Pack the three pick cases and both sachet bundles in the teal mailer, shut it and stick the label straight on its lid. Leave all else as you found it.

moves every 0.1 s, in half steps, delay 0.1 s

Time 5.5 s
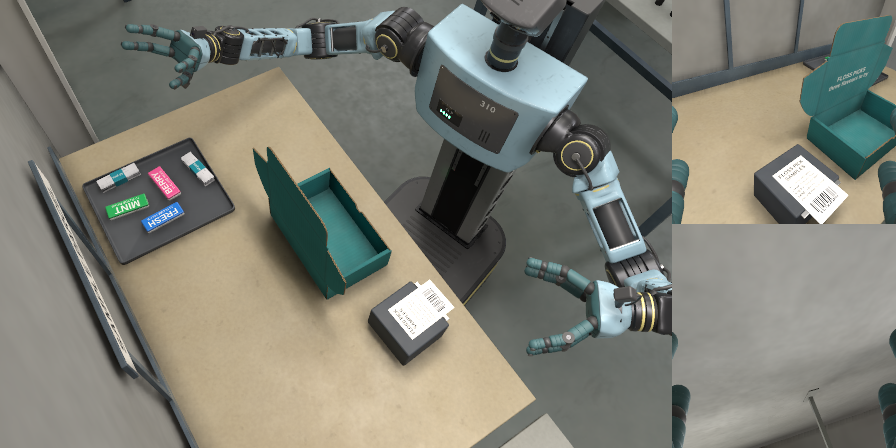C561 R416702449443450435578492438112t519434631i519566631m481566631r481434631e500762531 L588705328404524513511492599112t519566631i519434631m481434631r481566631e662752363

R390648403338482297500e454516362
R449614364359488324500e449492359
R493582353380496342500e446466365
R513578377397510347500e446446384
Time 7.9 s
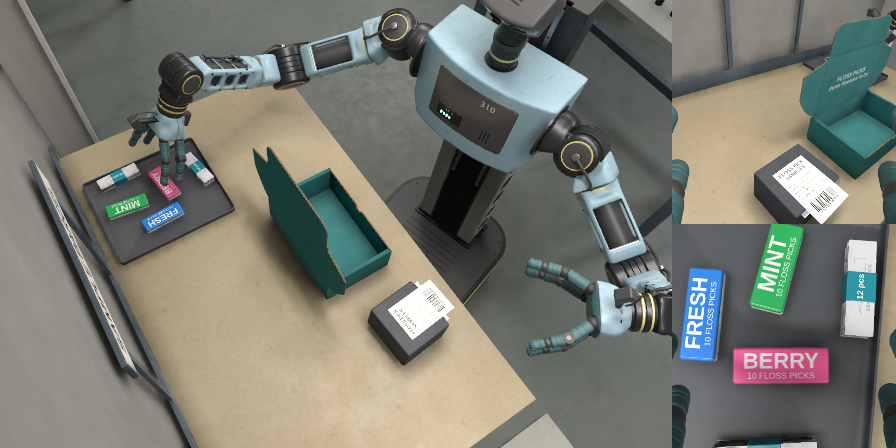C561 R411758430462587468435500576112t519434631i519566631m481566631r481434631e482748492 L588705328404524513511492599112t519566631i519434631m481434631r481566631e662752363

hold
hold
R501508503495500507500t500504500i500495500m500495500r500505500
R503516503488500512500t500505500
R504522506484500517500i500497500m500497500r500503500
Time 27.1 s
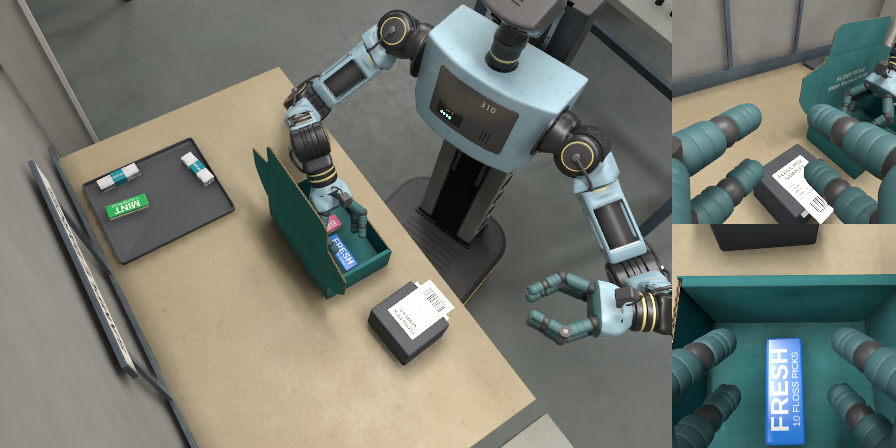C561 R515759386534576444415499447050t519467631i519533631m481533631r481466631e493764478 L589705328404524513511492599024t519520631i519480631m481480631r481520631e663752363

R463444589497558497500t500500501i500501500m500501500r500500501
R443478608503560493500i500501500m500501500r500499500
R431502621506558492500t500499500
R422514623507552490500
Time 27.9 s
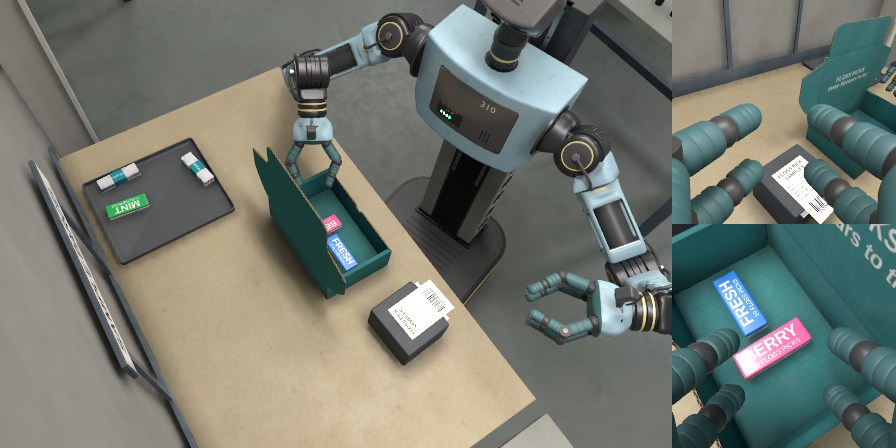C561 R499749414505574433400504497047t519468631i519531631m481532631r481468631e491765505 L588705328404524513511492599024t519520631i519480631m481480631r481520631e663752363

R392524601501548498500
R382524588499550502500
R372524572498550504500
R364524549498550505500
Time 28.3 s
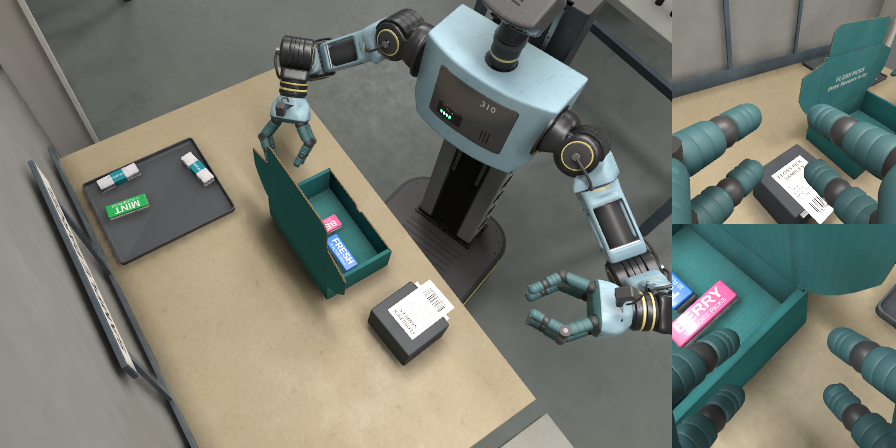C561 R480753432488573433404507526047t519468631i519531631m481532631r481468631e498769520 L588705328404524513511492599024t519520631i519480631m481480631r481520631e663752363

R358524529497546507500
R355524506497544507500
R355522486498540510500
R358522470498538510500
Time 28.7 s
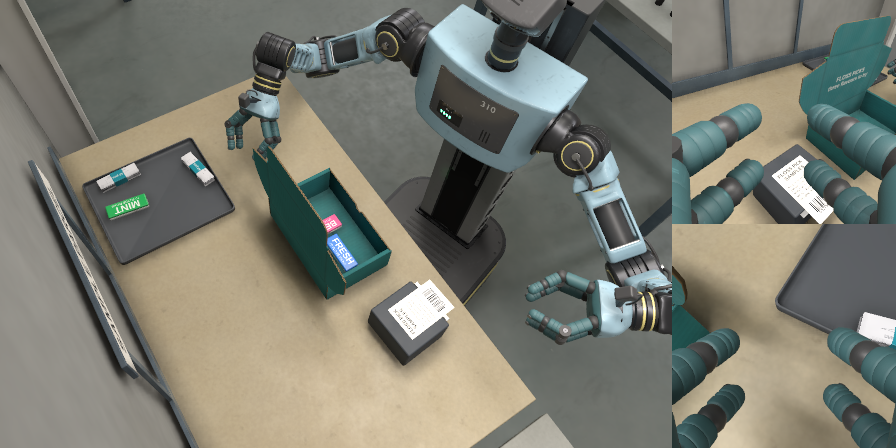C561 R458757437470572437413506549047t519468631i519532631m481532631r481468631e500769522 L588705328404524513511492599024t519520631i519480631m481480631r481520631e663752363

R359520457498536510500
R361518449496536509500
R363516444495536511500
R365512440494538513500
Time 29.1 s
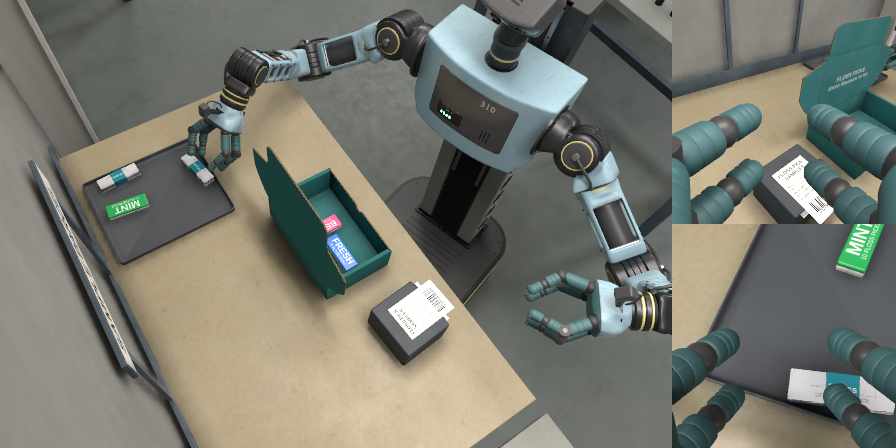C561 R436760431455569443424504565047t519468631i519532631m481532631r481468631e494766515 L588705328404524513511492599024t519520631i519480631m481480631r481520631e663752363

R367508439495540515500
R367504439495542515500
R369502440495544517500
R381502443495540515500
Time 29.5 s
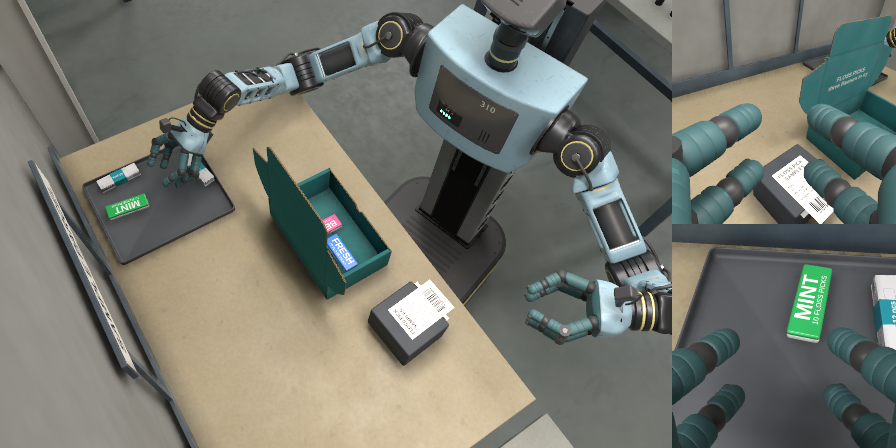C561 R414761422441565453439502579047t519468631i519532631m481532631r481468631e489763500 L588705328404524512511492599024t519520631i519480631m481480631r481520631e663752363

R401502452496532514500
R436502467498520510500
R466502483
hold
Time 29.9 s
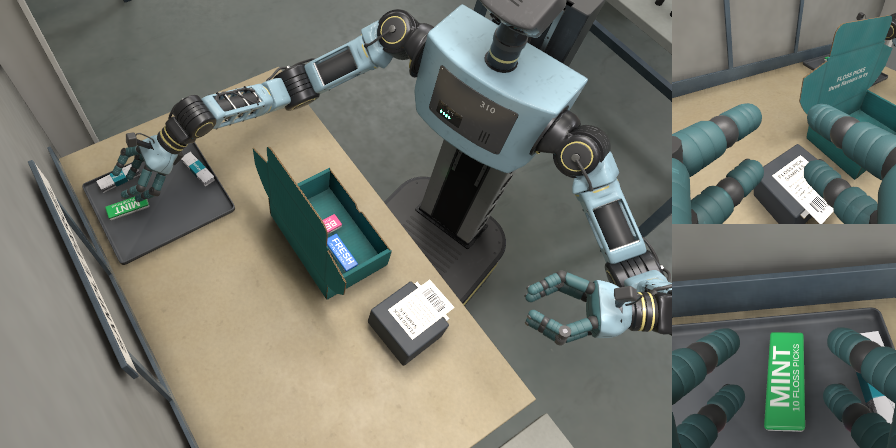C561 R397761414429560463455501589047t519468631i519532631m481532631r481468631e487757485 L588705328404524512511492599024t519520631i519480631m481480631r481520631e663752363

hold
hold
hold
hold
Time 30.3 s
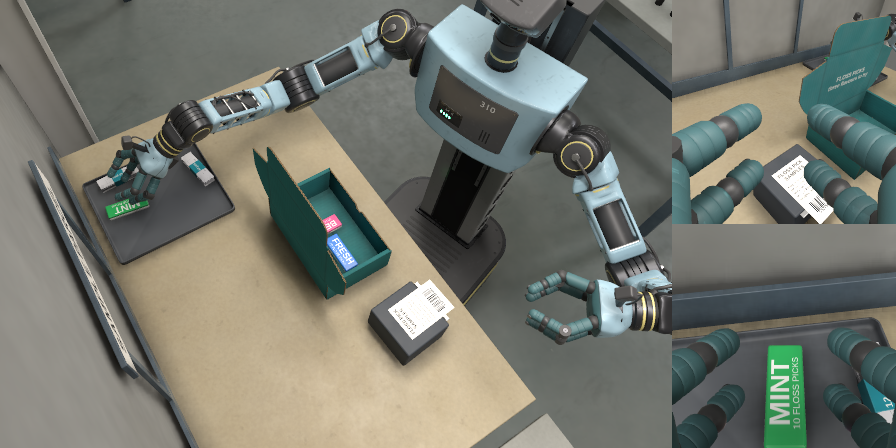C561 R395761413427559464456500590047t519468631i519532631m481532631r481468631e487756483 L588705328404524513511492599024t519520631i519480631m481480631r481520631e663752363

hold
hold
R501500503
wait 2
R492522499
R483546495
R479560493
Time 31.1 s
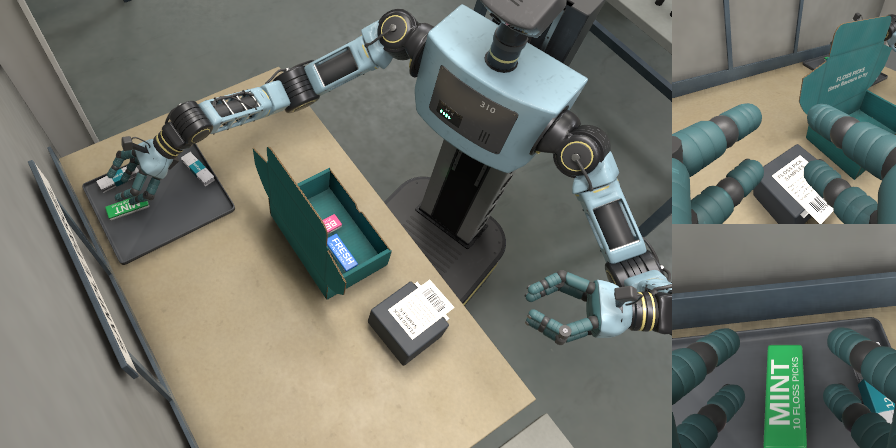C561 R395762413427559464456500590047t519468631i519532631m481532631r481468631e487756483 L588705328404524513511492599024t519520631i519480631m481480631r481520631e663752363

R483560495
R488556497
R495550498t500506500i500494500m500494500r500506500
R497536501t500512500i500488500m500488500r500512500
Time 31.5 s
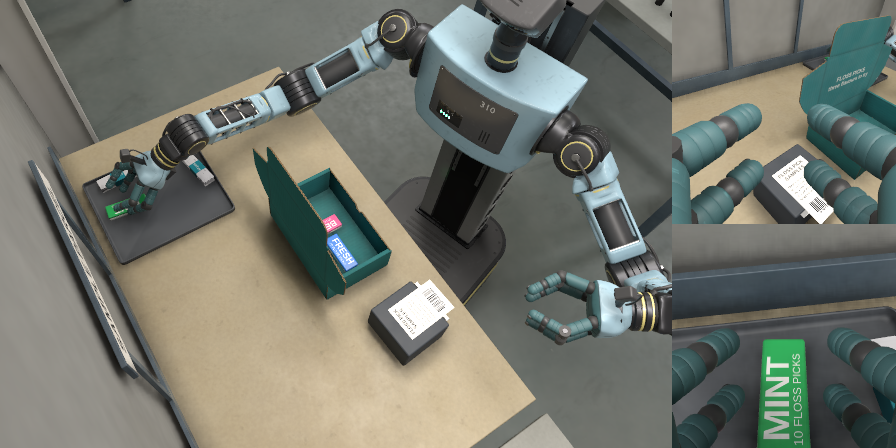C561 R392771412427559464456500590047t519468631i519532631m481532631r481468631e488757481 L588705328404524513511492599024t519520631i519480631m481480631r481520631e663752363

R498520499t500512500i500488500m500488500r500512500
Rt500502499i500496499m500496499r500504499
R498504499t500503499i500493498m500493498r500508498
Rt500505498i500490497m500488496r500512496
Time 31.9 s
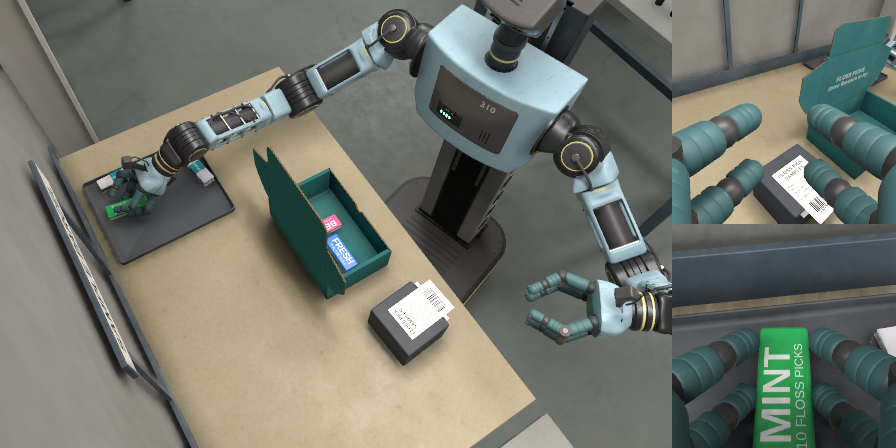C561 R391776411427559465456500590025t519479631i519521631m481524631r481476631e489758480 L588705328404524513511492599024t519520631i519480631m481480631r481520631e663752363

R497504501i500490497m500487496r500512496
R499502502
R499500502
R499498502i500499500m500488497
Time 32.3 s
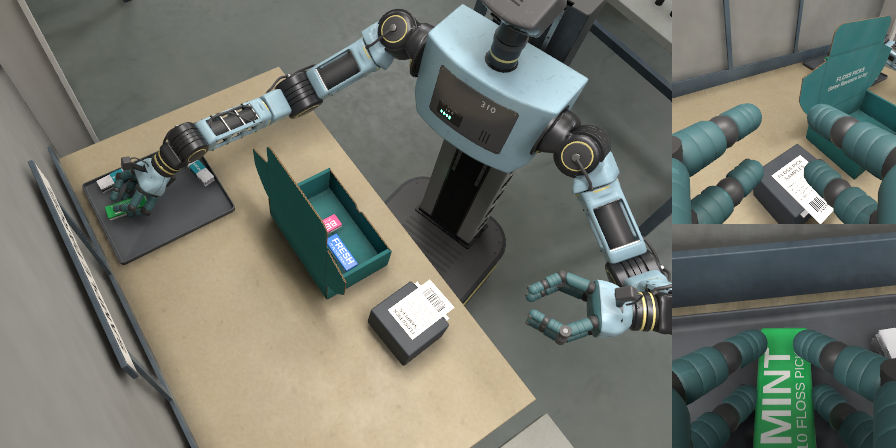C561 R391776411427559464456500590012t519484629i519512628m481523630r481477630e488757480 L589705328404524513511492599024t519520631i519480631m481480631r481520631e663752363

R501492503
R501466503e491486500
R503438503500498500500e488478503
R510420507503484499500e483474514
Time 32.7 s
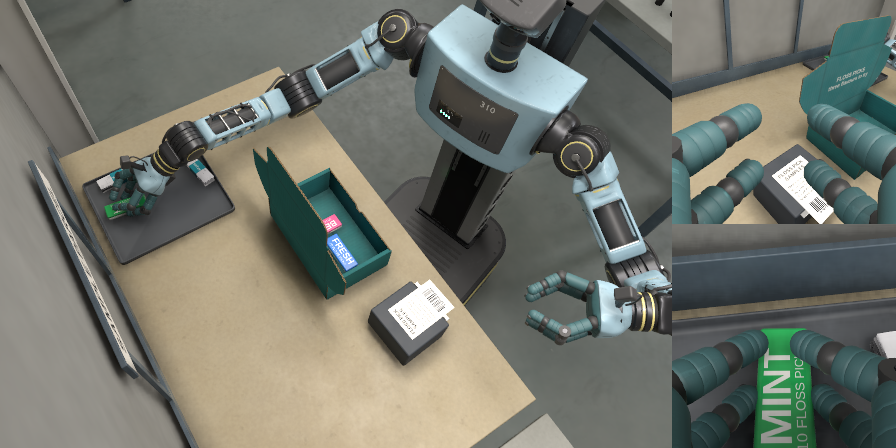C561 R391774411427559464456500590011t519484629i519511628m481523631r481477630e488757480 L588705328404524513511492599024t519520631i519480631m481480631r481520631e663752363

R523420512505468498500
R556438527507454494500
R590454544509446495500
R619468557509446495500
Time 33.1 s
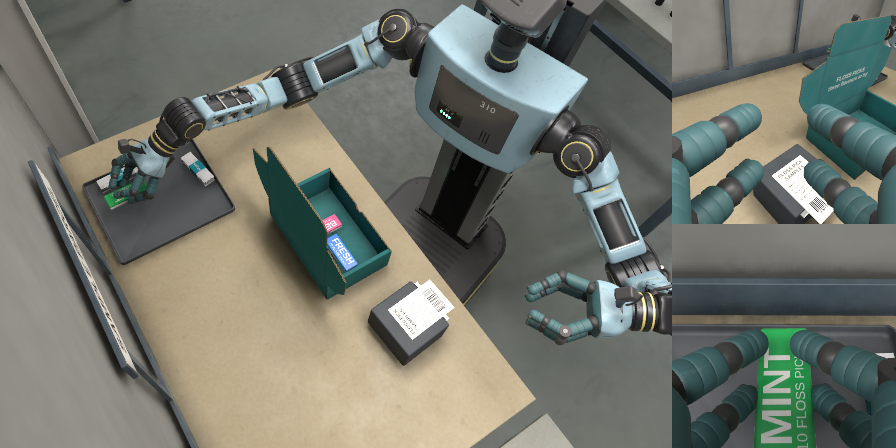C561 R396763413435561455442499582011t519484629i519511628m481523631r481477630e486755484 L588705328404524513511492599024t519520631i519480631m481480631r481520631e663752363

R635476562509448495500
R639482561509450495500
R641484562509454495500e524516609
R641484562509456495500
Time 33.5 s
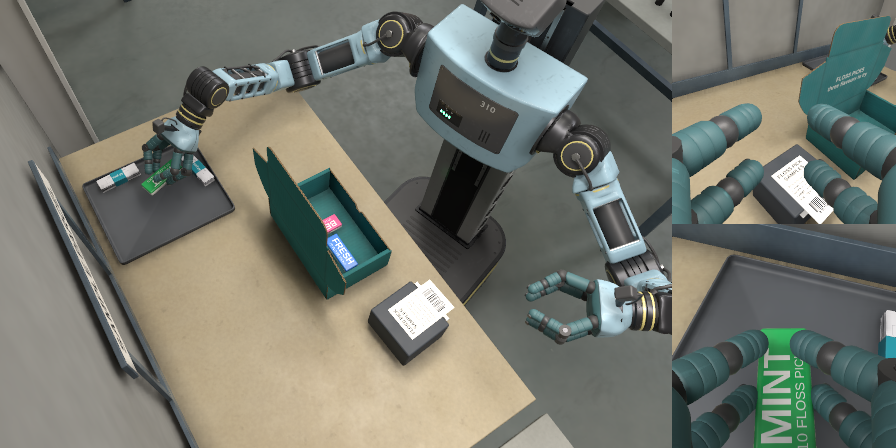C561 R416759422450564442423497563011t519484629i519511628m481523631r481477630e488761502 L588705328404524513511492599024t519520631i519480631m481480631r481520631e663752363

R642484560509458495500
R644484555507458494500
R644484550507456494500
R645482542507456494500
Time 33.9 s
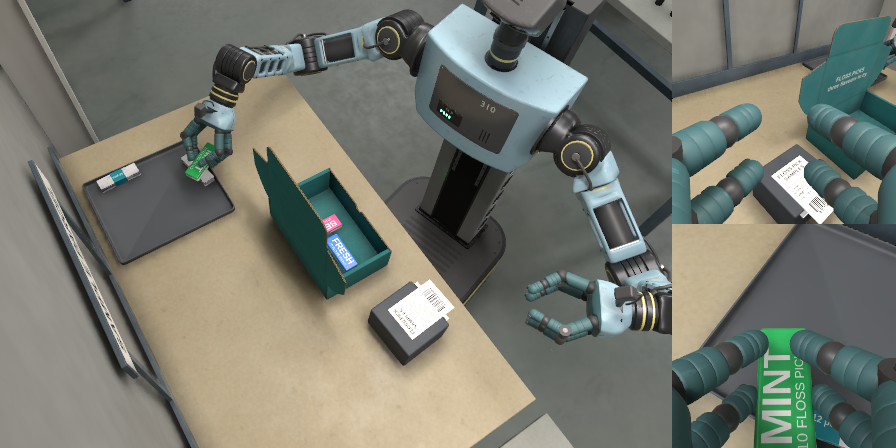C561 R438757431464567435411496545011t519484629i519511628m481523631r481477630e493763517 L588705328404524513511492599024t519520631i519480631m481480631r481520631e663752363

R647480534507454494500
R649476520507454494500
R649474505506452496500
R646474486506452496500
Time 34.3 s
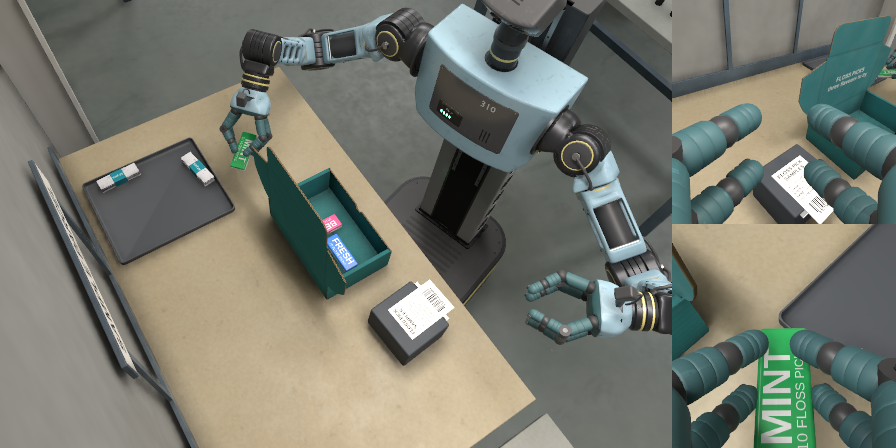C561 R461753436482570431403496522011t519484629i519511628m481523631r481477630e498765524 L588705328404524513511492599024t519520631i519480631m481480631r481520631e663752363

R642476466506450496500
R634478445503450497500
R626482427502450496500
R617488409502452496500
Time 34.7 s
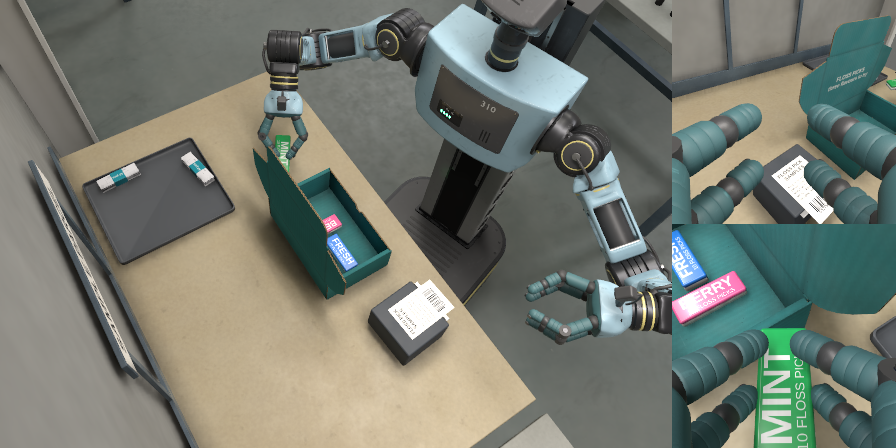C561 R483750430501572431400497496011t519484629i519511628m481523631r481477630e496763523 L588705328404524513511492599024t519520631i519480631m481480631r481520631e663752363

R607494396502454496500e457486400
R597502385501454498500e468496379
R586508379499456497500e483506366
R579514371498456499500
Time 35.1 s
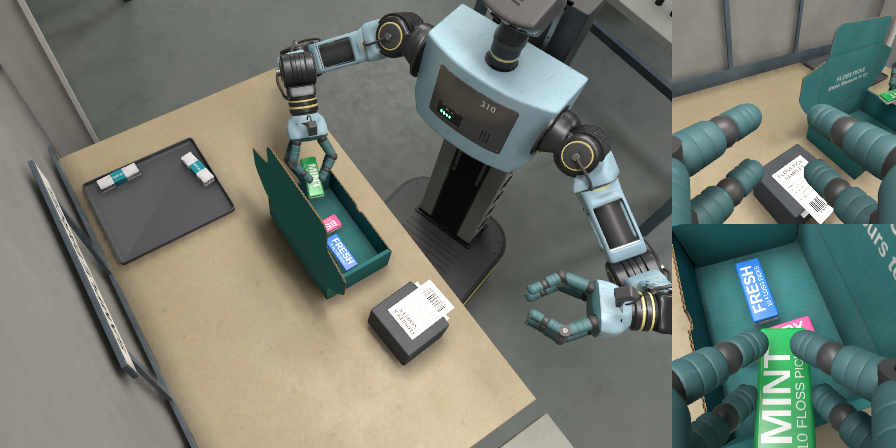C561 R500749414518573434404499472011t519484629i519511628m481523631r481477630e489760509 L588705328404524512511492599024t519520631i519480631m481480631r481520631e663752363

R573518370500458500500
R562518379500462500500
R552516396500468500500
R535512430
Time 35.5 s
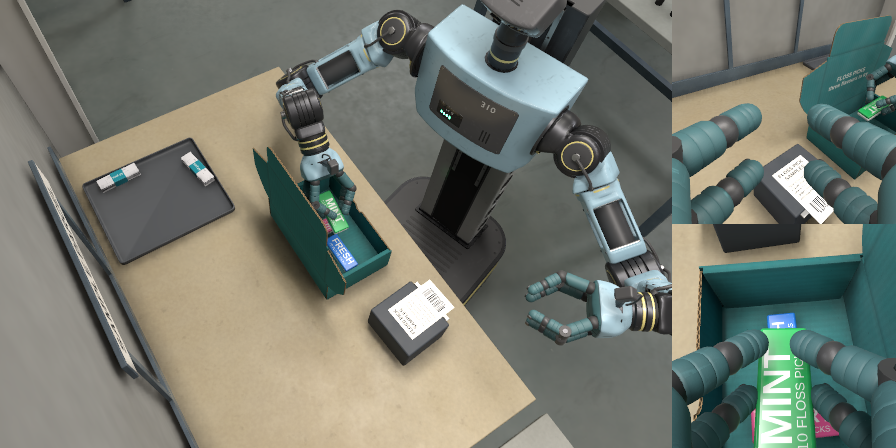C561 R510752396532573440412500453011t519484629i519511628m481523631r481477630e489761488 L588705328404524512511492599024t519520631i519480631m481480631r481520631e663752363

R519506462498488499500
R506502485498496499500
hold
hold
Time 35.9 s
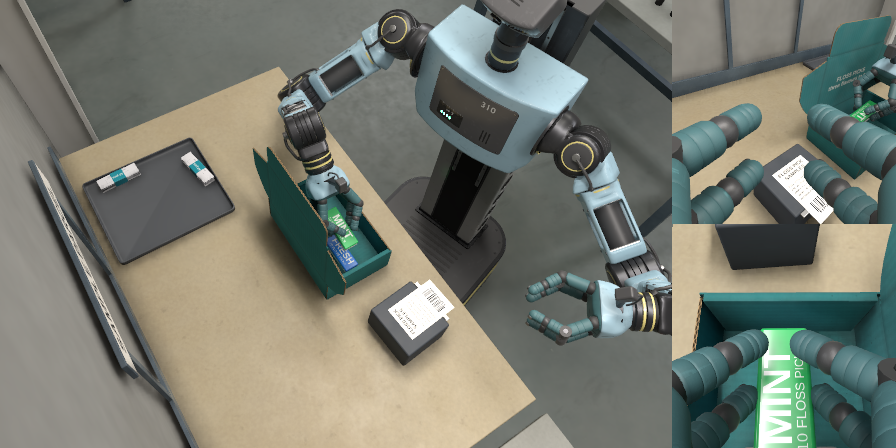C561 R515753387537573443416500445011t519484629i519511628m481523631r481477630e490760479 L589705328404524513511492599024t519520631i519480631m481480631r481520631e663752363

hold
hold
R501498503
hold
R500496504
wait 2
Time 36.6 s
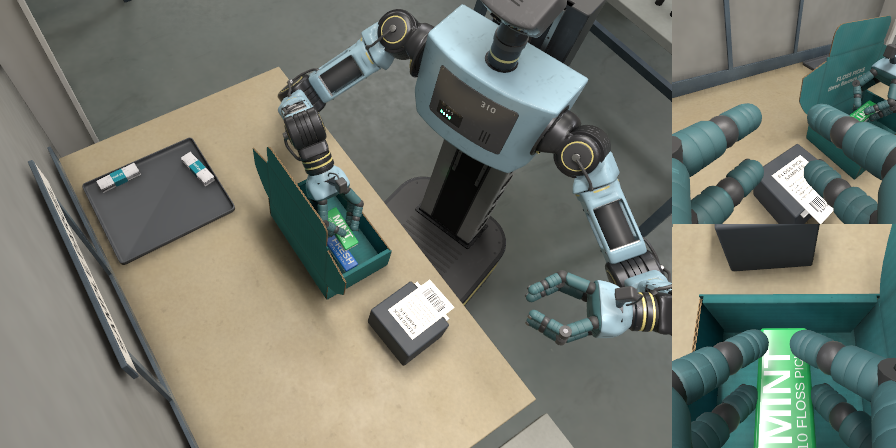C561 R515753387537573443416500445011t519484629i519511628m481523631r481477630e490760479 L589705328404524513511492599024t519520631i519480631m481480631r481520631e663752363

R499498502
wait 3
R503522497504500502500
R507546494508500506500
R509570489512500507500
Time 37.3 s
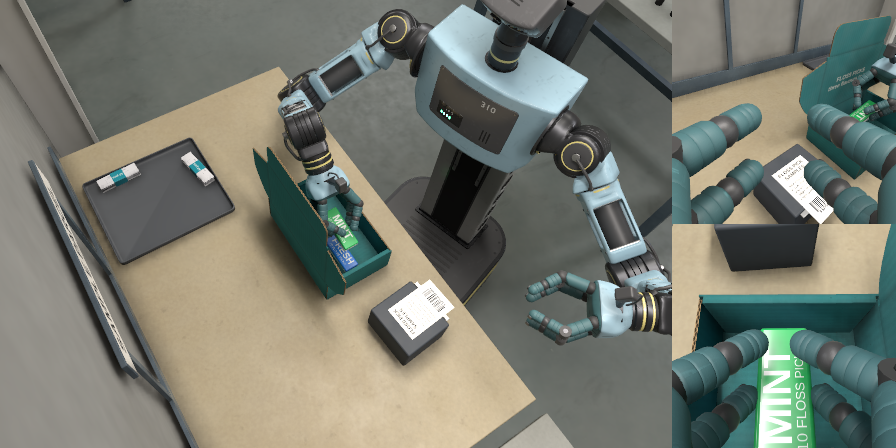C561 R515754387537573443416500445011t519484629i519511628m481523631r481477630e490760479 L589705328404524513511492599024t519520631i519480631m481480631r481520631e663752363

R510578487511500509500
R509572489510500507500
R505560493508500506500
R503548497
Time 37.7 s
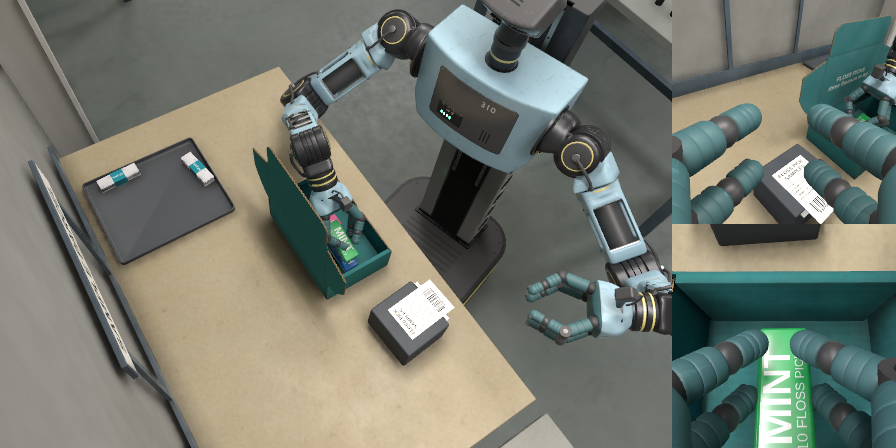C561 R516764385534578447416500445011t519484629i519511628m481523631r481477630e492762478 L589705328404524513511492599024t519520631i519480631m481480631r481520631e663752363

R502540501i500501500r500511497
R501528503t500496500i500506501m500494498r500506498
Rt500488502i500515503m500504500r500496500
Rt500483502i500521503m500510500r500490500
